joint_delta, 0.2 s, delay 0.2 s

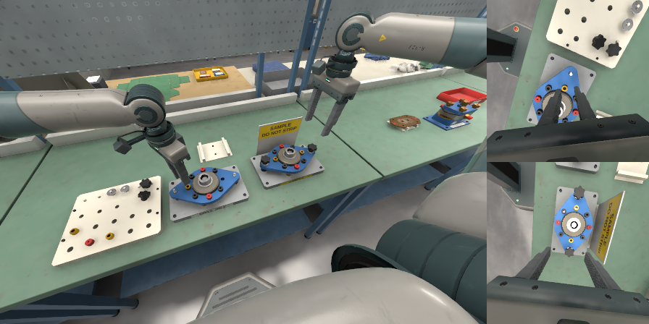R joints 134 67 -124 113 -73 91 -49, 500 -429 194, 0 0 -100, 100 0 0, 84. L joints 100 26 -96 117 96 -84 31, 500 59 94, 1 -1 -100, 86 52 0, 32. Torso joints 675. Base. Camera 130 -27 529, 63 -22 -74, -33 -95 0

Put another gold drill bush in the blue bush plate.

R500500500500499500500500 L488665484621471494316500 B500500500
